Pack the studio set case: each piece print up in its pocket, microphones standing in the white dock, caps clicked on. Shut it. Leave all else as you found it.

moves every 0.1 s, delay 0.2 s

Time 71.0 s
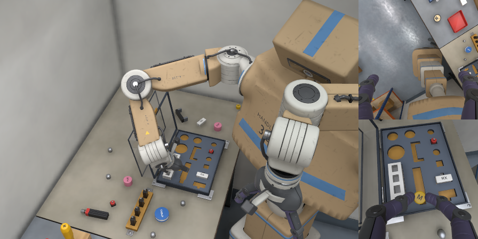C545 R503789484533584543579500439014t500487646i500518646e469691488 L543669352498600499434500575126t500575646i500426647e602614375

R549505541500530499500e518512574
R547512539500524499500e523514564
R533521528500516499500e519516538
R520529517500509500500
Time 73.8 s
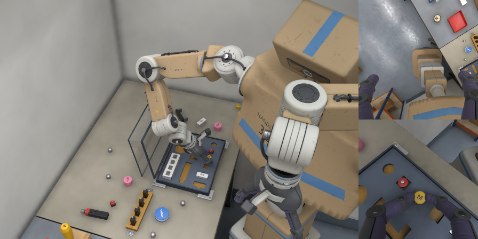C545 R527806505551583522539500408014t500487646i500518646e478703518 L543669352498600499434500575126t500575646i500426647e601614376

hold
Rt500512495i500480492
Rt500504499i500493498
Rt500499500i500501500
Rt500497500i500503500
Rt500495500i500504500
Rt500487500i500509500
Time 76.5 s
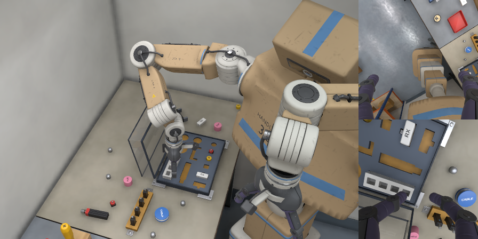C545 R489789473490600501494500400036t500473646i500526647e471693509 L543670352498600499434500575126t500575646i500426647e601614376

R441498472502508514500e495492465
R440498475501504507500
R439498476
R440498476
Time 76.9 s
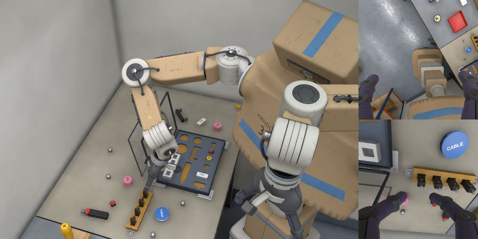C545 R465789460467594507478500403036t500473646i500526647e469691493 L543669352498600499434500575126t500575646i500426647e601614376

R440499475
R441502475
R444507477
R457518483
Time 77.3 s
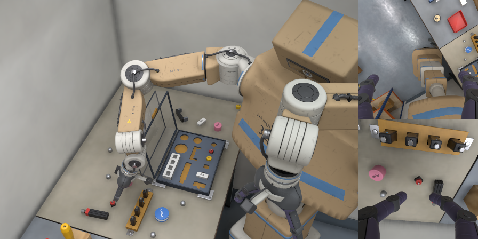C545 R439790450467594508477500403036t500473646i500526647e469691485 L543669352498600499434500575126t500575646i500426647e602614376

R471527488
R487527495
R496521498
R501512500
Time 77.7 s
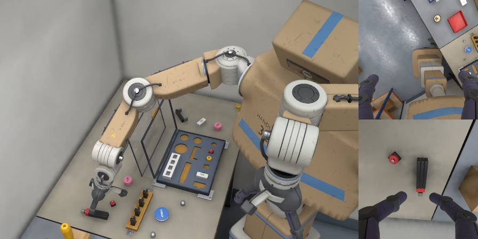C545 R423798444467594508477500403036t500473646i500526647e473700473 L543669352498600499434500575126t500575646i500426647e602614376

hold
hold
hold
hold
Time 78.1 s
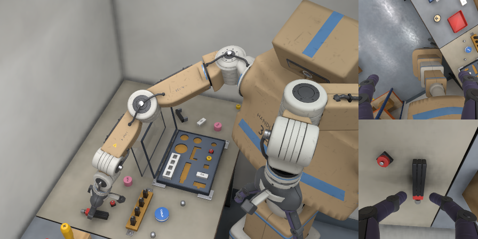C545 R422803443466594508477500403036t500473646i500526647e474703471 L543669352498600499434500575126t500575646i500426647e602614376

hold
hold
R503497501
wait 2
R502498500
hold
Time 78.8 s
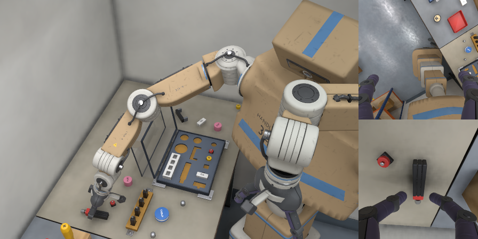C545 R422803444466594507477499403036t500473646i500526647e474703472 L543669352498600499434500575126t500575646i500426647e602614376

R502501500
R502505500501500500500
R503509500
R503510500
R502508501500500501500
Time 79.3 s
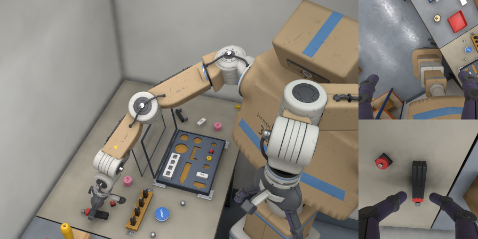C545 R422806443466594508477500403036t500473646i500526647e476705469 L543669352498600499434500575126t500575646i500426647e602614376

R501505501
R502503501
hold
hold
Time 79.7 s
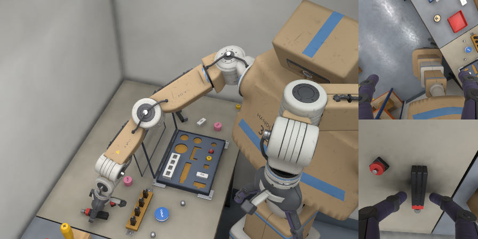C545 R422809443466594508477500403036t500473646i500526647e478708467 L543669352498600499434500575126t500575646i500426647e602614376

hold
Rt500505500i500495500
hold
R502498500i500495500
Rt500504500i500495500
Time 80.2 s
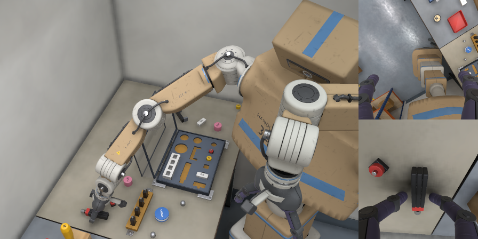C545 R422809443465593508477500403029t500477646i500523647e478708467 L543669352498600499434500575126t500575646i500426647e602614376

Rt500504500i500495500
Rt500504500i500495500
Rt500504500i500495500
Rt500503499i500494498
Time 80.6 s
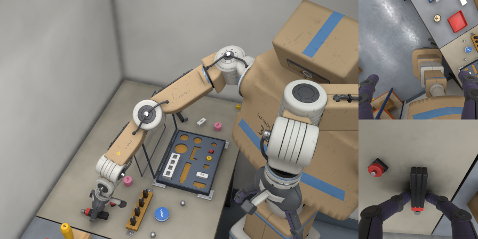C545 R422810443465593508477500403020t500481646i500518647e478709467 L543669352498600499434500575126t500575646i500426647e602614376

Rt500512495i500482492
Rt500520490i500470484
R502490501t500523489i500468482
R503478501i500468482
R506465502500498500500
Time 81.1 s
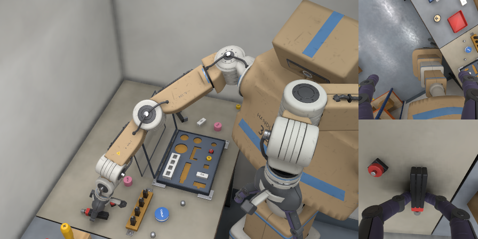C545 R422809443465593508477500403016t500483645i500516646e477708468 L543669352498600499434500575126t500575646i500426647e602614376

R514456503500493500500i500468483e480462527
R526457505500488500500e483462534
R540467507501483499500
R550479508501479499500
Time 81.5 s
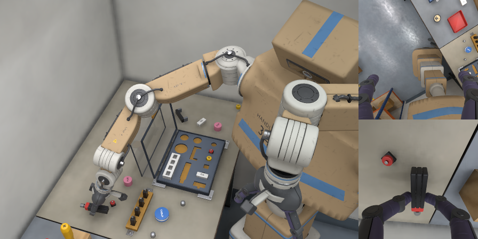C545 R426795444464593506484500401016t500483645i500516646e470694480 L543669352498600499434500575126t500575646i500426647e602614376

R558488510500476499500
R563494511500474499500
R564497511500473500500
R566499512501472500500e502502522
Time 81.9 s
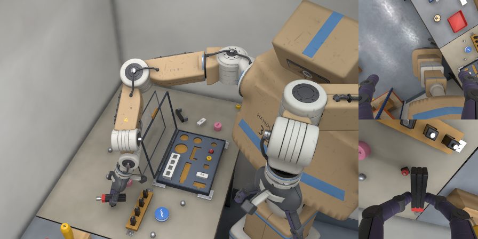C545 R446788447464593495514500401016t500483645i500516646e468689495 L543669352498600499434500575126t500575646i500426647e601614376

R567499515501472499500e503503521
R564499519500473499500e506505526
R560500523500473499500e511511537
R554499528500474499500e519513553
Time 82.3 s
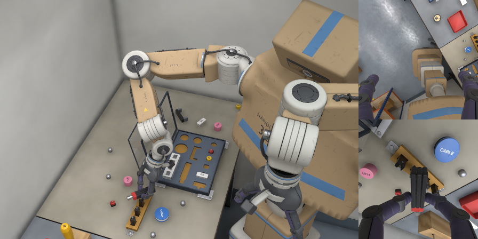C545 R472788452469593482551501414016t500483645i500516646e470690505 L543669352498600499434500575126t500575646i500426647e601614376

R546499533500476499500
R535499536500479499500
R529500540499479500500
R523502542499480500500
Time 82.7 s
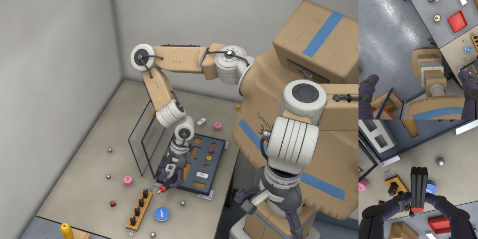C545 R493788464478594473578500437016t500483645i500516646e479693528 L543669352498600499434500575126t500575646i500426647e601614376

R520505549499480501500
R516514545499482501500
R510526533499487501500
R506531519499493500500
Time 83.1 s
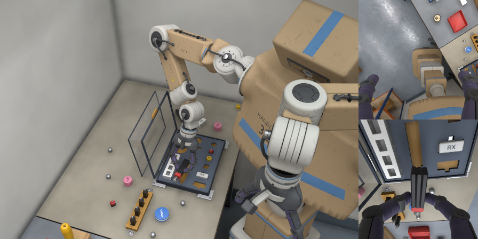C545 R503790483486594468592500461016t500483645i500516646e492686545 L544669352498600499434500575126t500575646i500426647e601614376

R504527508e494520490
R502517502
R503507500
hold
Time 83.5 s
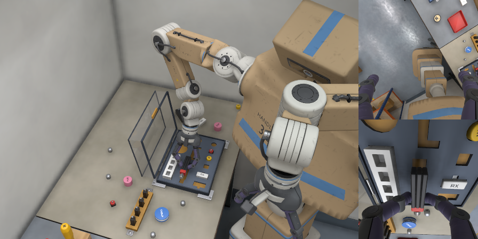C545 R505802489489593466595500469016t500483645i500516646e490693542 L543670352499600499434500575126t500575646i500426647e601615376

hold
hold
hold
R500499500
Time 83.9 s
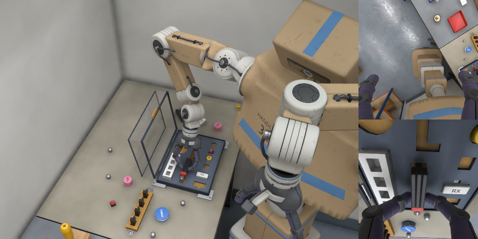C545 R505803489489593466595500469016t500483645i500516646e490693541 L543669352498600499434500575126t500575646i500426647e601614376

hold
R500499500
hold
hold
hold
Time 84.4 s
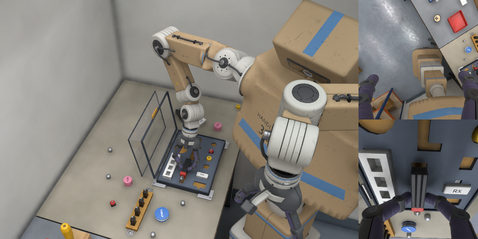C545 R504803489489593466595500469016t500483645i500516646e490693541 L543669352498600499434500575126t500575646i500426647e601614376

R501501501
R501504501
R501505500
R501504500
R502503500
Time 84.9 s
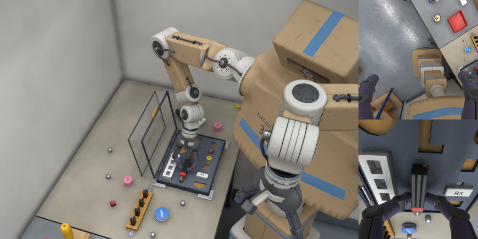C545 R504805489489593466595500469016t500483645i500516646e489694540 L543669352498600499434500575126t500575646i500426647e601614376

R502502500
R502502500
hold
hold
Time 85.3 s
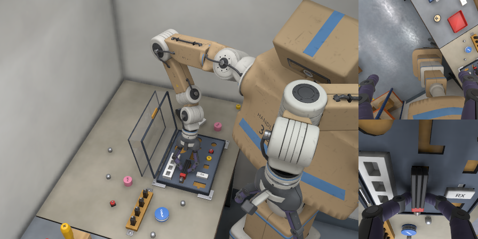C545 R504805489489593466595500469015t500484645i500516646e489695540 L544669352498600499434500575126t500575646i500426647e601614376

R501498500
R501496500
R501496500
R502497500
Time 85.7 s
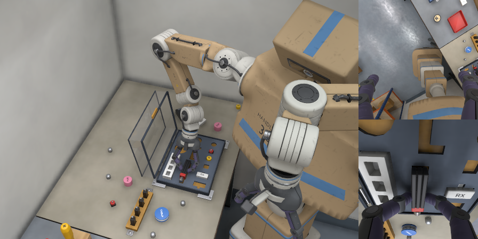C545 R504805489489593466595500469016t500484645i500516646e489695540 L543670352498600499434500575126t500575646i500426647e601615376

R502499500
R502501500
R502502500
R502502500
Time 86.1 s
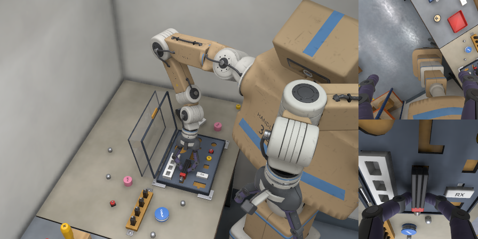C545 R504805489489593466595500469016t500484645i500516646e489695540 L544669352498600499434500575126t500575646i500426647e601614376

R501501500
hold
hold
Rt500511496i500482493
Rt500499500i500499500
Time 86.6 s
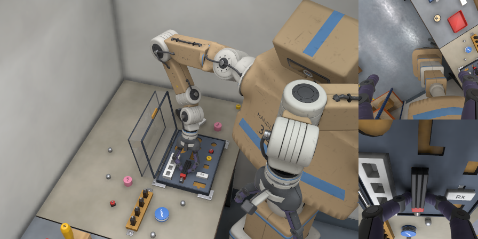C545 R504806489489593466595500469016t500484645i500516646e489696540 L543669352498600499434500575126t500575646i500426647e601614376

Rt500498500i500502500
Rt500497500i500504500
Rt500497500
Ri500503500
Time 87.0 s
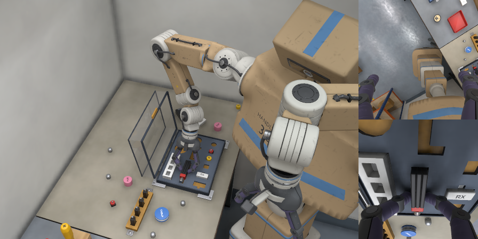C545 R504806489489593466595500469020t500481645i500518646e489696540 L543669352498600499434500575126t500575646i500426647e601614376

hold
Ri500502500
R502497500t500500499
R502494500i500502500
